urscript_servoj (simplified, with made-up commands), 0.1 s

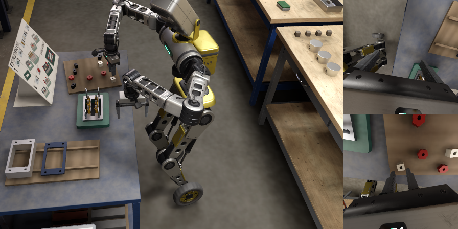R joints 91 58 -96 126 -93 85 -122, 351 -206 82, 1 0 -100, 17 -99 0, 28. L joints 113 63 -101 122 104 -92 136, 360 242 180, 0 0 -100, 98 -21 0, 110. Torso joints 413. Base. Camera 647 1340 1320, -28 -65 -71, -94 34 6
right: servoj([1.5855, 1.0113, -1.6825, 2.1995, -1.6287, 1.4862, -2.1238])
right: rq_move(190)
left: servoj([1.9670, 1.0940, -1.7627, 2.1293, 1.8081, -1.6117, 2.3807])
left: rq_move(1)
set_torso([0.413])
set_base([0.000, 0.000, 0.0000])

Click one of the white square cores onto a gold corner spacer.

right: servoj([1.5540, 1.0104, -1.7000, 2.1947, -1.6673, 1.4615, -2.1266])
